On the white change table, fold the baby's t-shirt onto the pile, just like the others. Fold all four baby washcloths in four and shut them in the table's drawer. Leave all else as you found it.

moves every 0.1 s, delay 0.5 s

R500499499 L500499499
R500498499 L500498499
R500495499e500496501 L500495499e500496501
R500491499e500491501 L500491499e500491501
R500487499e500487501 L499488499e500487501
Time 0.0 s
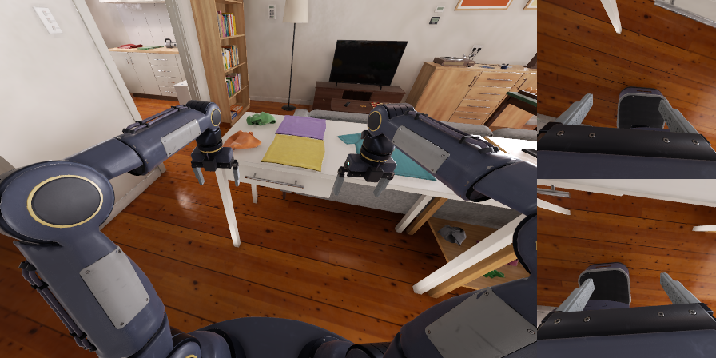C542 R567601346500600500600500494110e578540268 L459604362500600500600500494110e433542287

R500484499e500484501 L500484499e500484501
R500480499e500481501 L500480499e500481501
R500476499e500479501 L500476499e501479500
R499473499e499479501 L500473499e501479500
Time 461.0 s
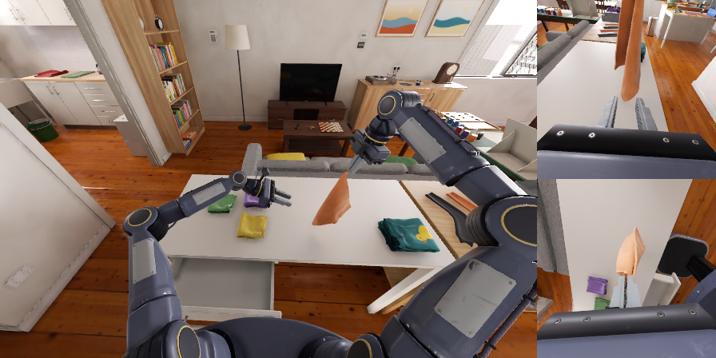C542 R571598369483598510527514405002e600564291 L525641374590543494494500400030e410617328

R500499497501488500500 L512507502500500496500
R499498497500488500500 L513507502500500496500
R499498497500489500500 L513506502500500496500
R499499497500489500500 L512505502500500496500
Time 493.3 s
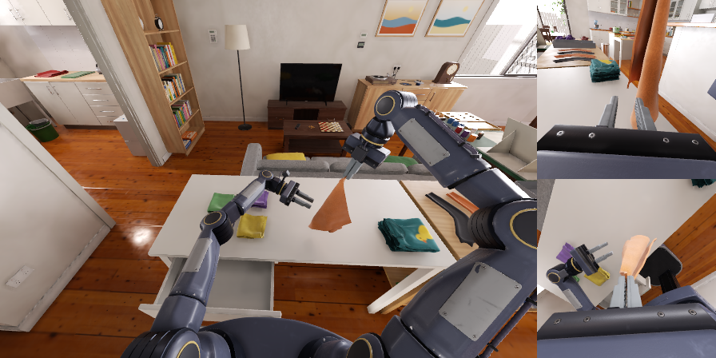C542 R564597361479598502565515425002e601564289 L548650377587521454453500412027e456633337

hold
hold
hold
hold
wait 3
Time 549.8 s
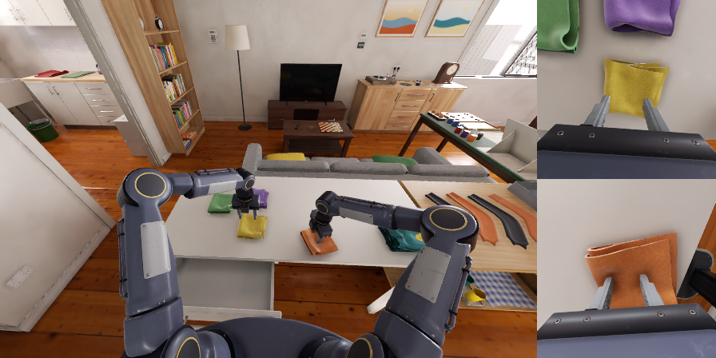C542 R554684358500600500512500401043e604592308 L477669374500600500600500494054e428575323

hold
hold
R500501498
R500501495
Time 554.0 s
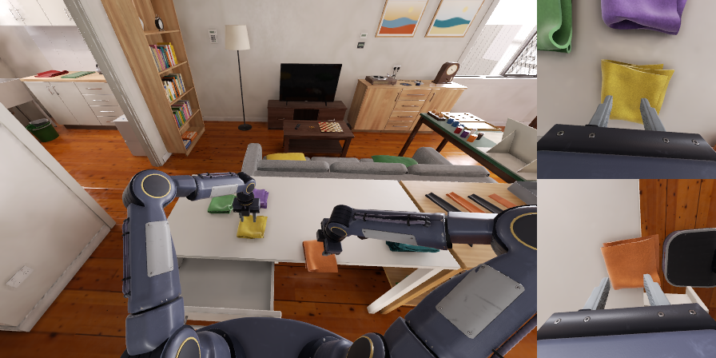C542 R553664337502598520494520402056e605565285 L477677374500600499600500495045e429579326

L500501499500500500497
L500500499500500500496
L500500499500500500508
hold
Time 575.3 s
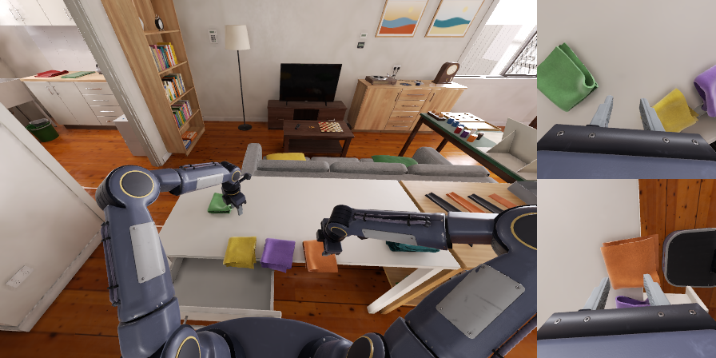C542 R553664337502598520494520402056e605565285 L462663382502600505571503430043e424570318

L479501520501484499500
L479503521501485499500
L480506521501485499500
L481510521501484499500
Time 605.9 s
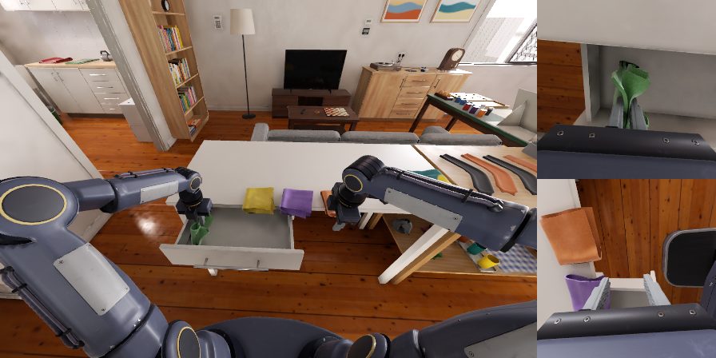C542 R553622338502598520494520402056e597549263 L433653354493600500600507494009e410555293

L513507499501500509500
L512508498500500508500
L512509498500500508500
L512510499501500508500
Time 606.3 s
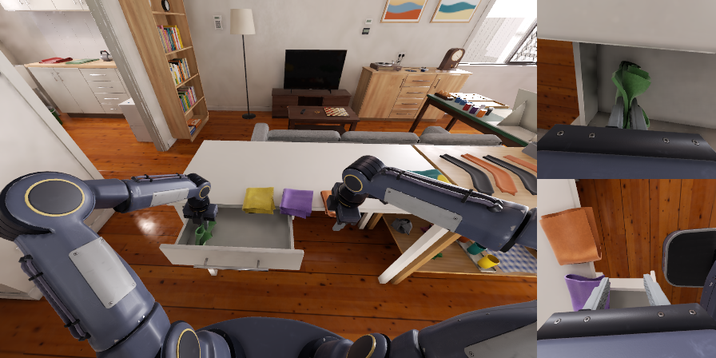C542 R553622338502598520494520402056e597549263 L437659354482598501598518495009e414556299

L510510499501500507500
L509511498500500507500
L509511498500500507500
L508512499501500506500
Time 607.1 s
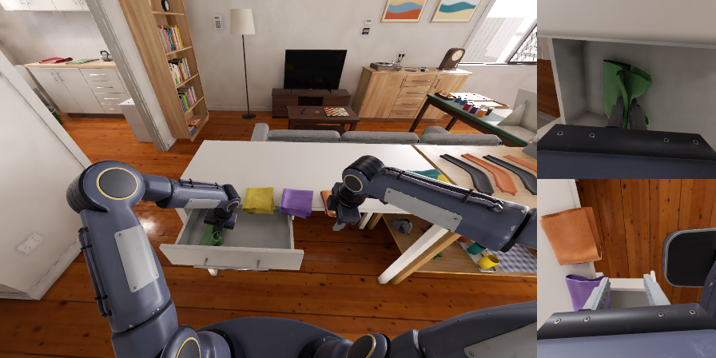C542 R553622337502598520494520402056e596548263 L447668353461592502592539495009e427562313

hold
hold
hold
L500497499500500500521
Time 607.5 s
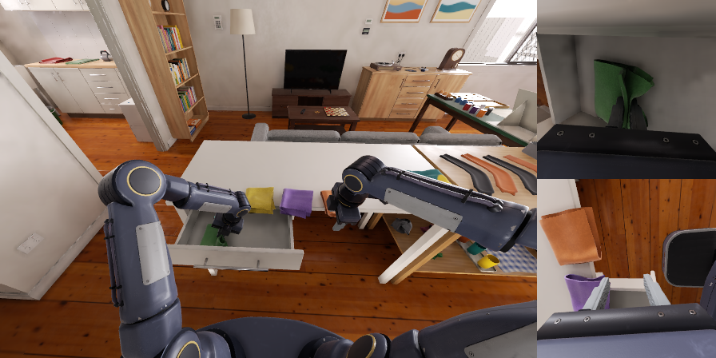C542 R553622337502598520494520402056e596548263 L450673353455589502589545495009e433565318

L501495499
L502495499
L503496500
L503496500
L503495499
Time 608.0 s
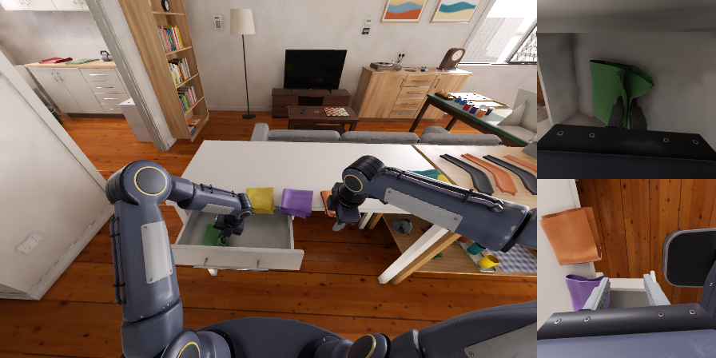C542 R553622337502598520494520402056e596549263 L450673353455589502589545495009e433565318

L507490499e501499499
L510484499
L511479498
L510477498
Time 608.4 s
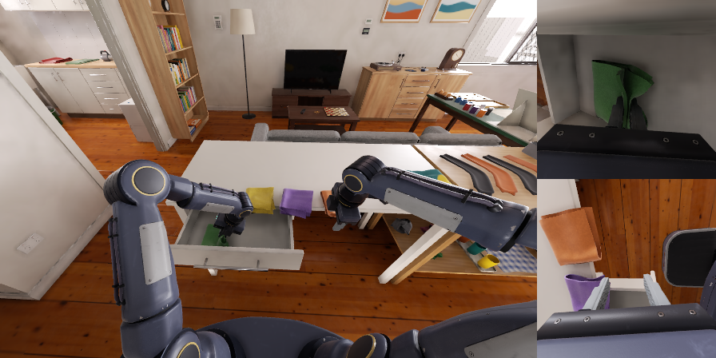C542 R553622337502598520494520402056e596548263 L451672353455589502589545495011e433564317

L506484499
hold
hold
hold
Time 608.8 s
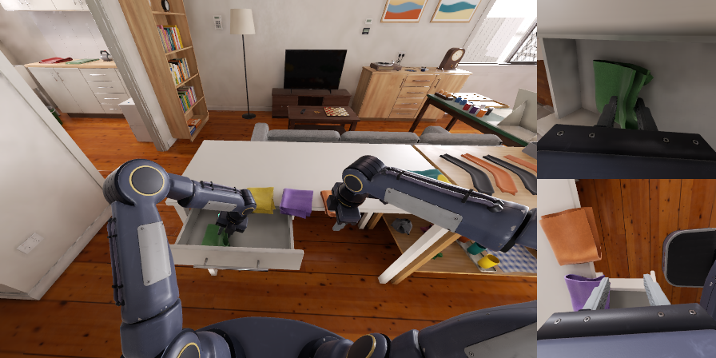C542 R553622337502598520494520402056e596548263 L454666353455589502589545495030e434562315

hold
hold
hold
L500489499500501499503
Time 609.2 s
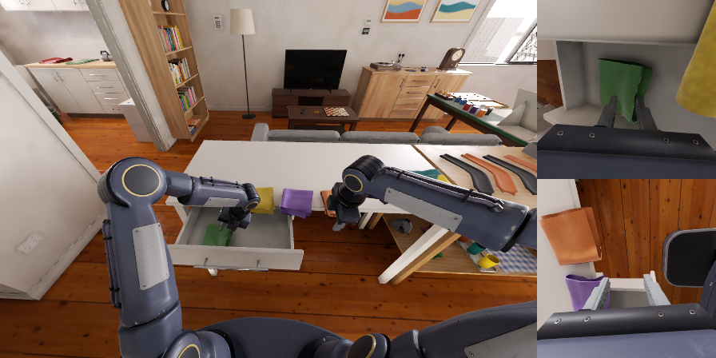C542 R553622337502598520494520402056e596548263 L457661353455589502589545495030e434560314

L500478498500502497506
L500469496501503495500
L501465496501504494504
L501467496501505494500
L501473497501506495503
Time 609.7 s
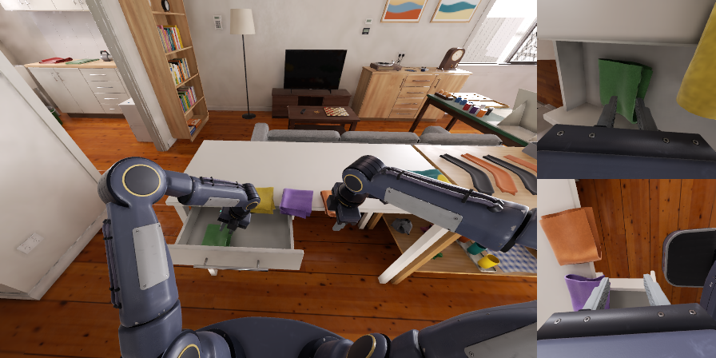C542 R553622337502598520494520402056e596548263 L457661353455589502589545494030e434559313

L501479497501509496500
L502484497501513498503
L503485497502515500500
L505486497502515500503e493495487
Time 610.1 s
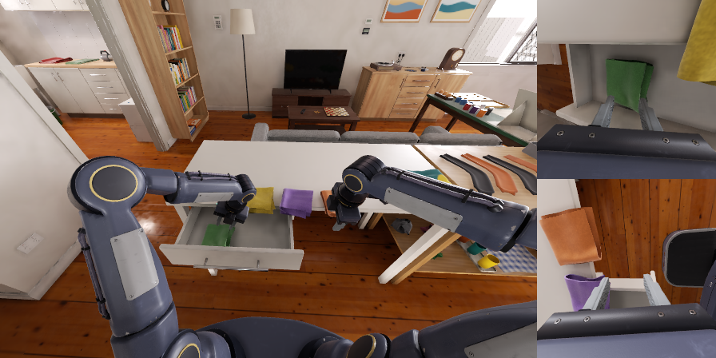C542 R553622337502598520494520402056e596548263 L457647352462592506592538490040e429552302

L506487497502515499500
L507488496502515499500
L508489496503515500500
L509490496503515500505
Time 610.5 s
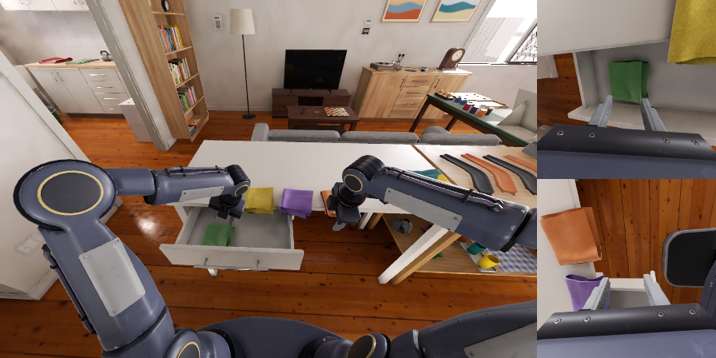C542 R553622338502598520494520402056e596549263 L458639351468594513591534476046e426548294

L510491497502515499500
L510492497502514499503
L510494498502514499500
L511495498502515499503
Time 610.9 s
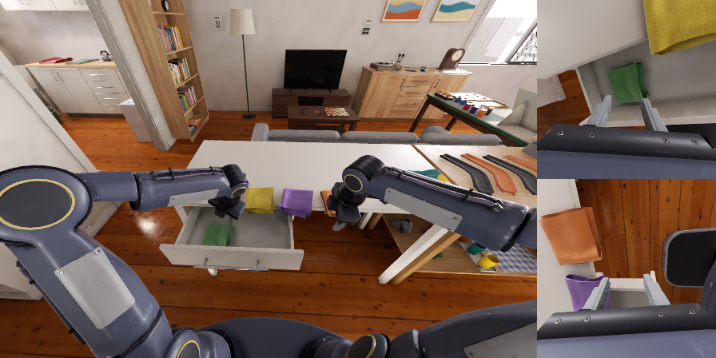C542 R553622338502598520494520402056e596549263 L461633349473593524582535455049e423545288

L510496498503515499500
L509498499503514500500
L510499500505514502500
L510499501507513503504
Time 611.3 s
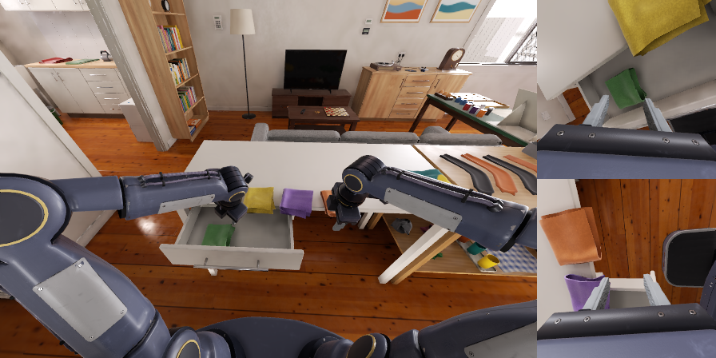C542 R553622338502598520494520402056e596549263 L465630349480593532572536440057e422544283

L510499500508512504500
L510500501508512504500
L510501501508512504500
L511502501508512504504
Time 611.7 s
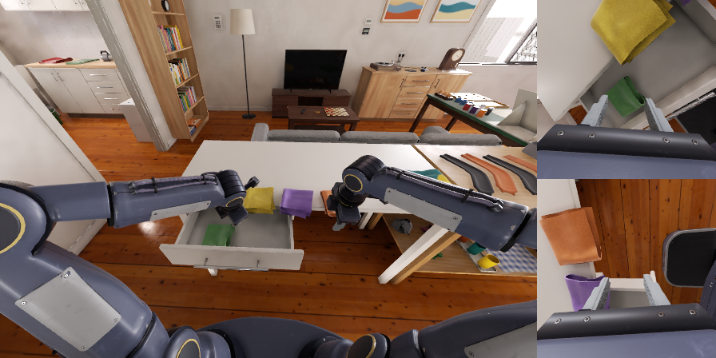C542 R553622338502598520494520402056e596549263 L470629348489591541554540426060e422543280

L512503501508512504500
L512503502508512504500
L512503502508512504500
L512504502508512504504
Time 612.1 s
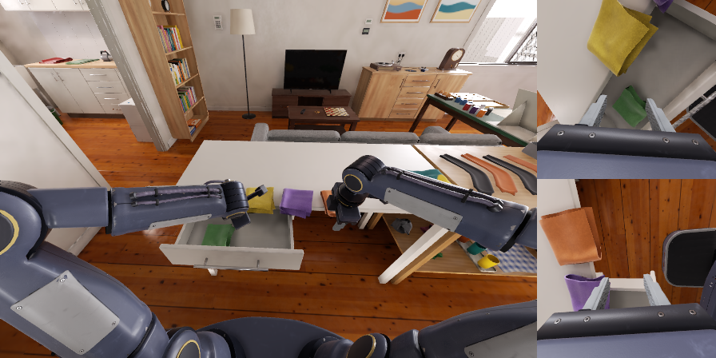C542 R553622338502598520494520402056e596549263 L475629349492584553537552423064e423542279

L512505502508512504500
L512506502509511505503
L512511506511508505500
L512514510512505504500e512514537
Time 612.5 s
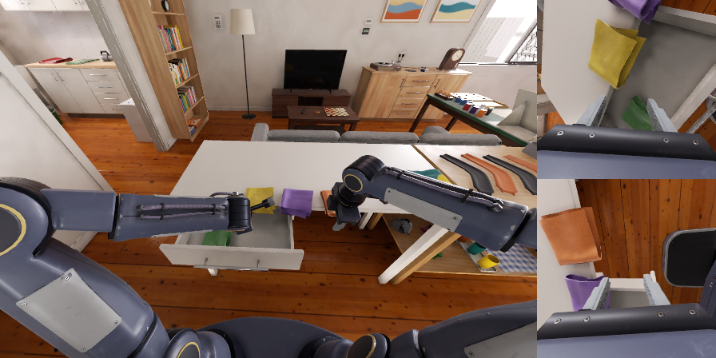C542 R553622338502598520494520402056e596549263 L480630350498577564519563425068e424542281

L511514511511504503500
L508511508509503502500
L504505504
L501501501502500501500
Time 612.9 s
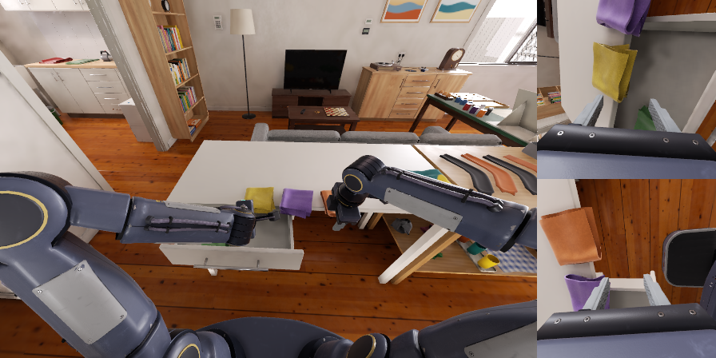C542 R553622338502598520494520402056e596549263 L486634352503567574503574433075e427544289

hold
hold
hold
hold
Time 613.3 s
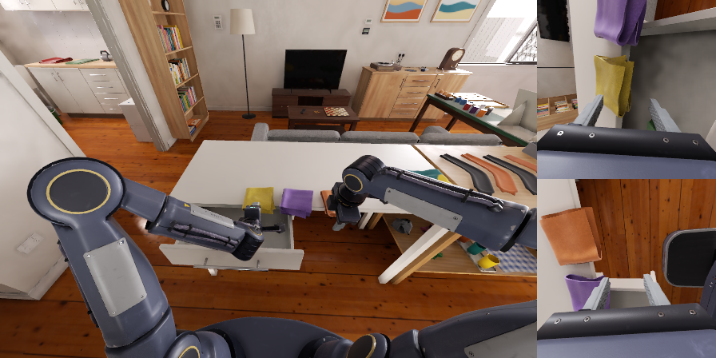C542 R553622338502598520494520402056e596548263 L489639356505558581498582442075e432550301

L500502502
L500504505
L499506508499501500500
L499507510
L500506512
L501505513
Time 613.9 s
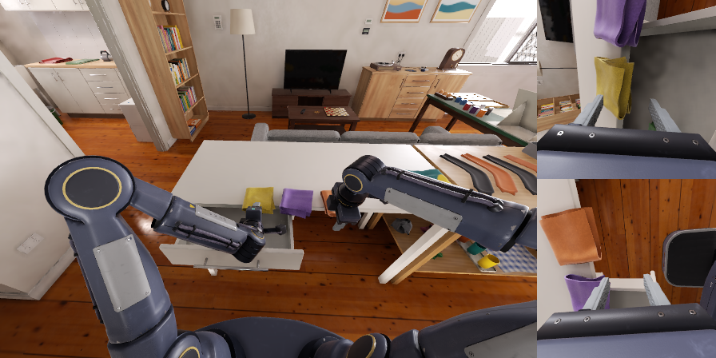C542 R553622338502598520494520402056e596549263 L490639357504557582497582443075e432550302

L500503513
L500500513
L500499513
L500500513
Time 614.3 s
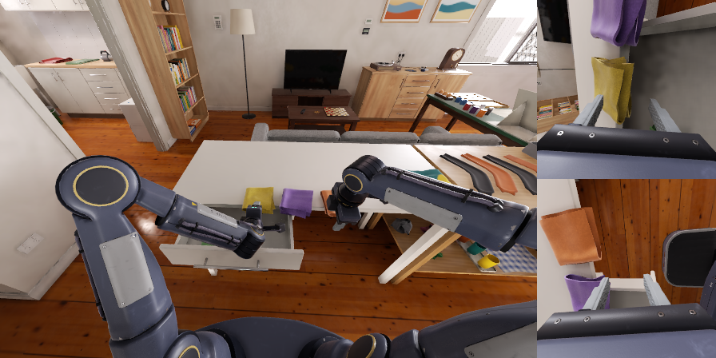C542 R553622338502598520494520402056e596549263 L490642361505558581497582442075e432553305

L500500511
L500499508
hold
hold
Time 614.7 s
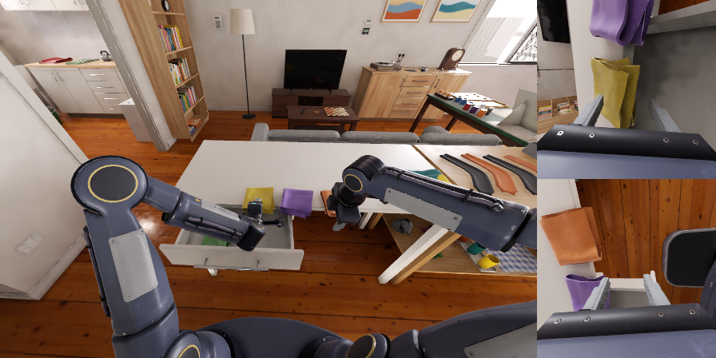C542 R553622338502598520494520402056e596548263 L490643367505558581497582442075e432555307

hold
L500499499500500500480
hold
hold
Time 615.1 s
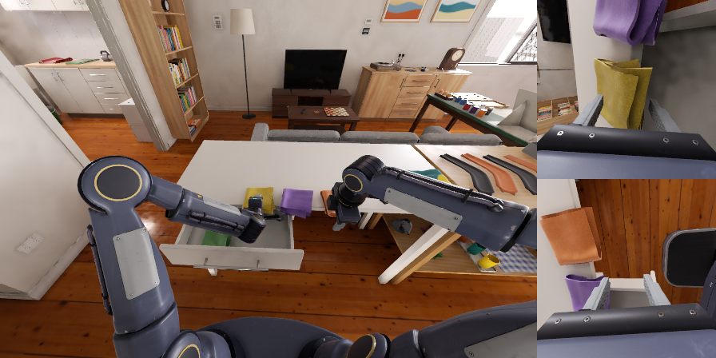C542 R553622338502598520494520402056e596548263 L490643371505558581497582442075e432556308

hold
hold
hold
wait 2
L500500499500500500483
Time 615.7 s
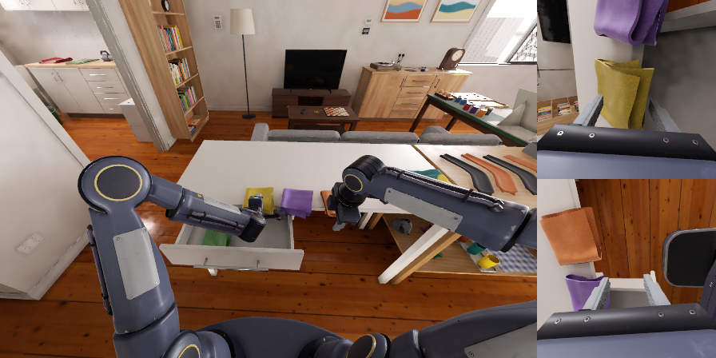C542 R553622338502598520494520402056e596548263 L490643371505558581497582442065e432556308

hold
hold
hold
L499499500500500500490
L499499500500500500490
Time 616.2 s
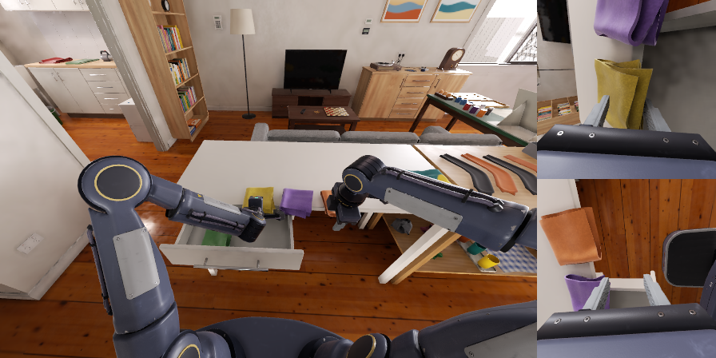C542 R553622338502598520494520402056e596548263 L490643371505558581497581442041e432556308

L499499499500500500496
hold
L500500499501500499496
hold
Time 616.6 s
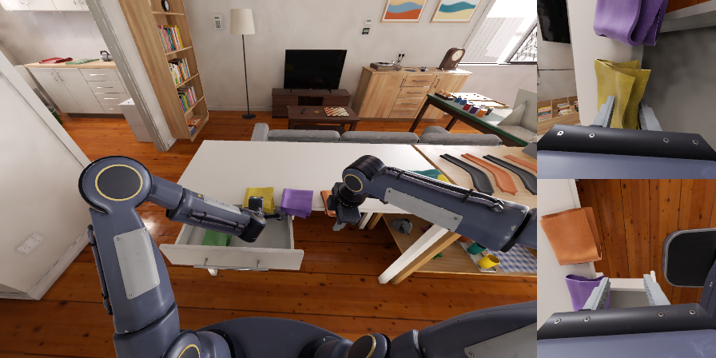C542 R553622338502598520494520402056e596548263 L490643371505558581497581442028e432556308

L500499499500500500500
L500499499499500501497
L500500499500500500500
hold
hold
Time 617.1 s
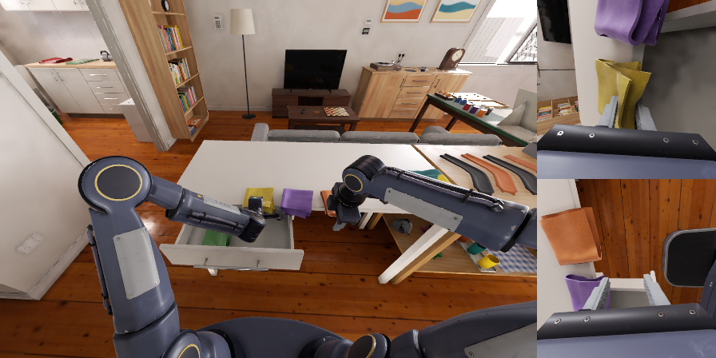C542 R553622338502598520494520402056e596548263 L490643371505557582497582443024e432556309

hold
L499499499500500500490
L499499499500500500490
L500500498499500500492
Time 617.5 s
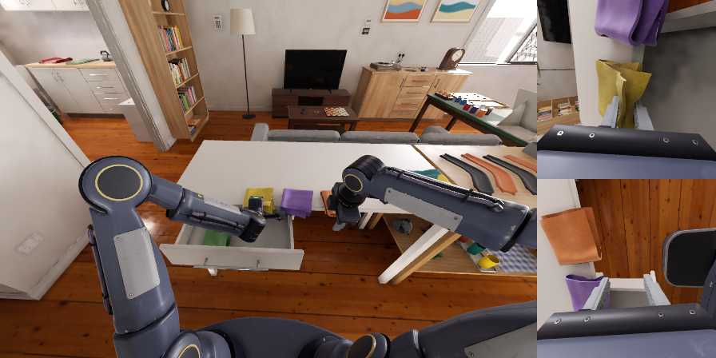C542 R553622338502598520494520402056e596548263 L490643371505557582497582443022e432556309

L500501499499500500492
L500500499500500500492
hold
hold
L499501499499500500493
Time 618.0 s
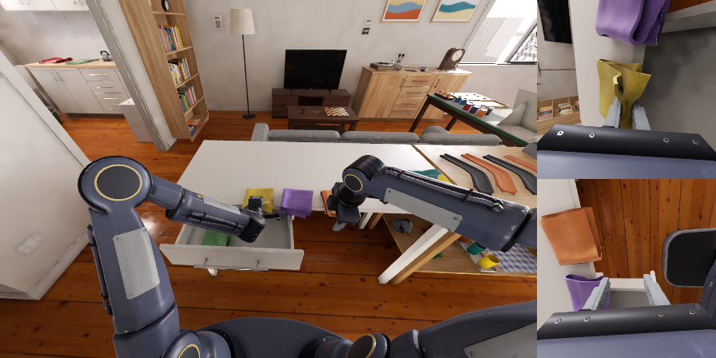C542 R553622338502598520494520402056e596549263 L490643371505558582497582443016e432556308

L499501499499500500493
L500501498500500500493
L500501498500500500494
L499501498499501500494
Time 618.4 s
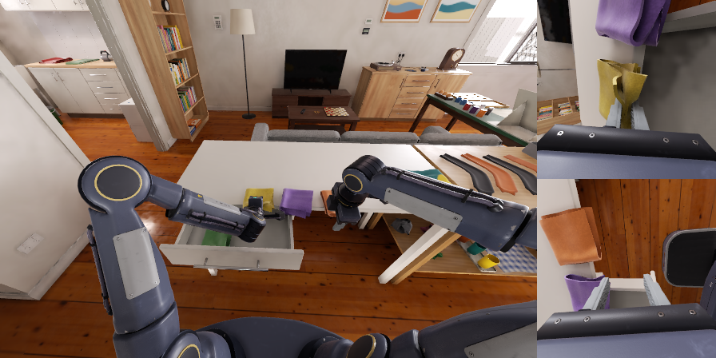C542 R553622338502598520494520402056e596549263 L490643371505557582497582443013e432556308

L499501499499501500494
hold
hold
hold
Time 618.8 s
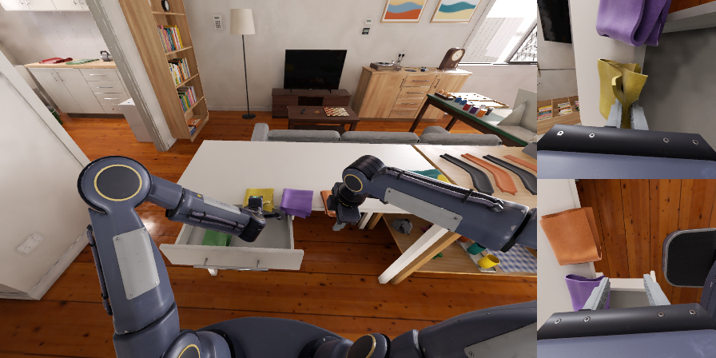C542 R553622338502598520494520402056e596548263 L490643371505557582497582443012e432556308

hold
L499495498497499501500
L499487499494499501500
L500479499491500501500
L500476499489500502500
L500476499488500501500
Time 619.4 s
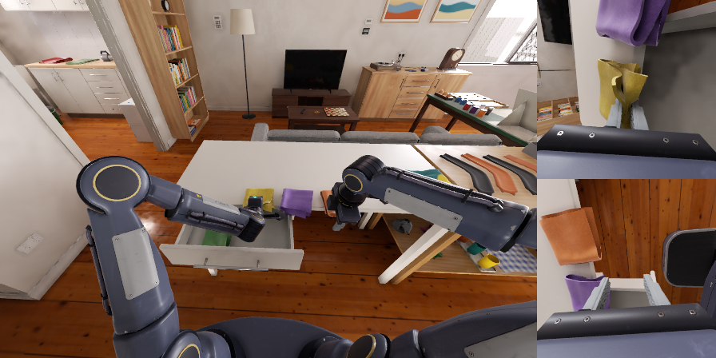C542 R553622338502598520494520402056e596549263 L490643371506557582497582443012e432556308

L500479498487500501500
L498482498487500501495
L499483498486500501495
L498485497486500501495
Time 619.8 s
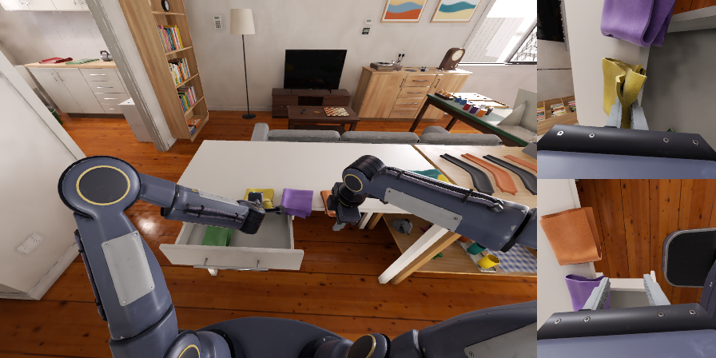C542 R553622338502598520494520402056e596548263 L490635371503568574496574433012e431550300

L498487496486500500500
L497487496486499500500
L496488496487497500500
L495487495488494498500
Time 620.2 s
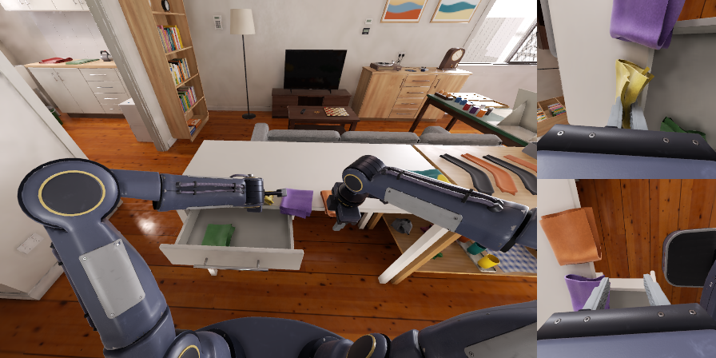C542 R553622338502598520494520402056e596548263 L490628371502579561495561421010e428548297

L493487495490491497500
L490487494491490498500
L487487493490489498500
L485488493490489497500
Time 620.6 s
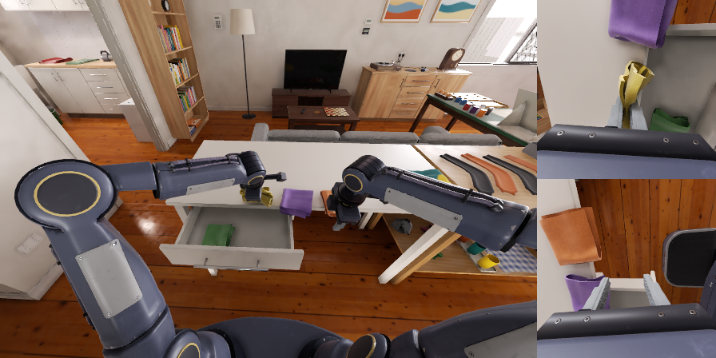C542 R553622338502598520494520402056e596548263 L489621370501591542497542409010e428550298

L485490492491489497500
L485493492491490498500
L485496493491490498500e495504503
L485498494493488498500e494503501
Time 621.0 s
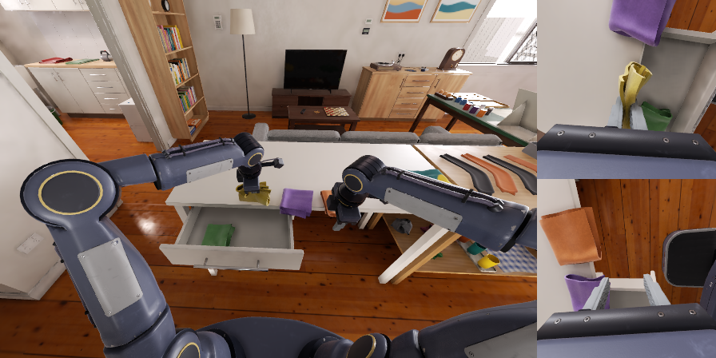C542 R553622338502598520494520402056e596548263 L485616367500596528512528405010e427550298

L485500494496486499500
L484499493497485499500
L484499493497485499500
L483500493497486499500
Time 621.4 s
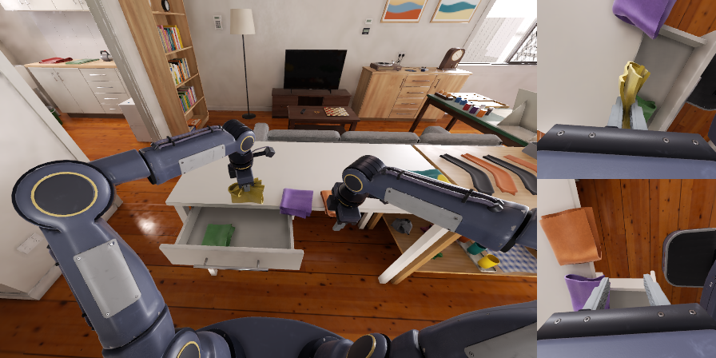C542 R553622338502598520494520402056e596548263 L478613365500599515527515405010e425550298

L483500493497486499500
L482499492498486499500
L482500492498485499500
L482500493497485499500
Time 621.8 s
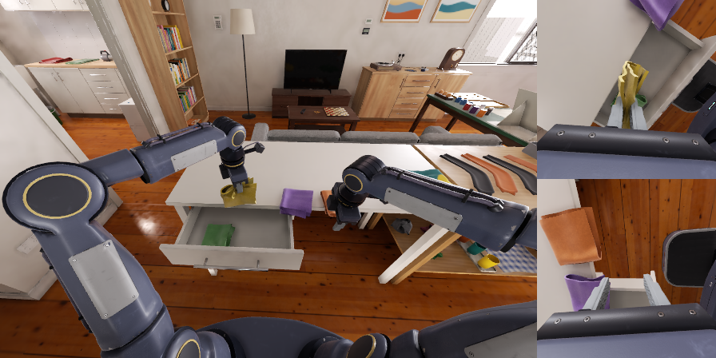C542 R553622338502598520494520402056e596548263 L471613362499599510547509412010e423549295

L482500493497486499500
L482499493498486499500
L482499493498485499500
L483500494497485499500
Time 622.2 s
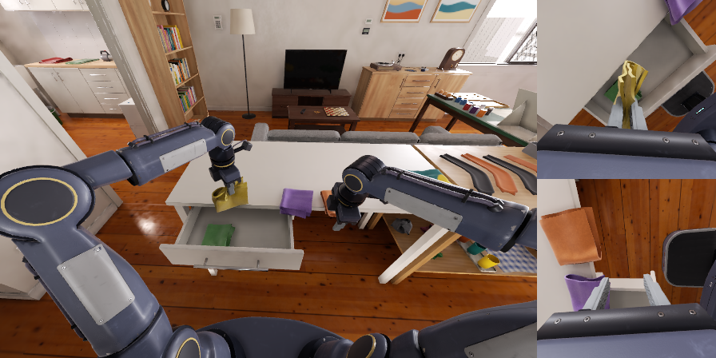C542 R553622338502598520494520402056e596548263 L464613359499600506564506423010e421548290

L482500495497486500500
L482500496498486500500
L483501496499486499500
L484503496500486499500
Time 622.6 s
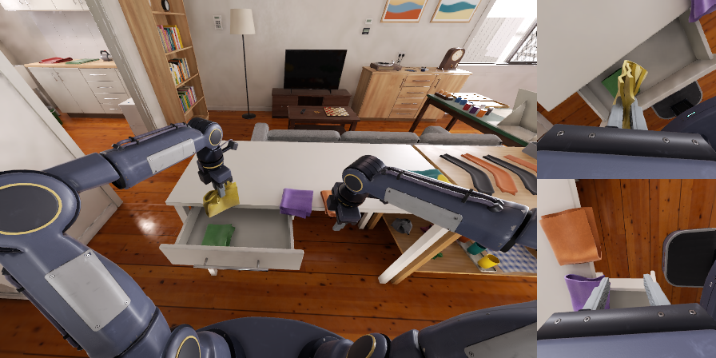C542 R553622338502598520494520402056e596549263 L457613357499600503577502436010e419546286

L483506497500485500500
L484509497500485500500
L484511497500486500500
L483512498500486500500
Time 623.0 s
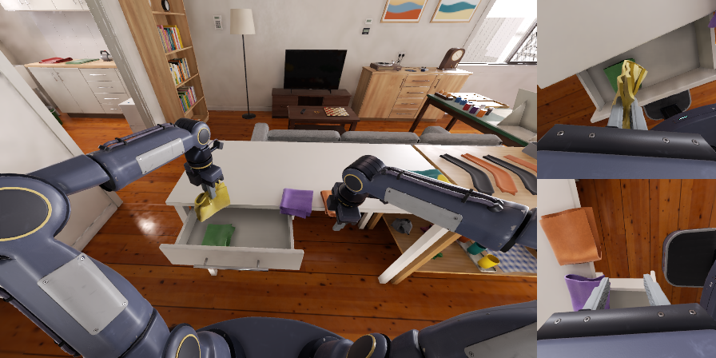C542 R553622338502598520494520402056e596548263 L448614355500600499590500456010e418546284

L484512498500486500500
L486510498500488500500
L490507498500491500500
L495504499500494500500
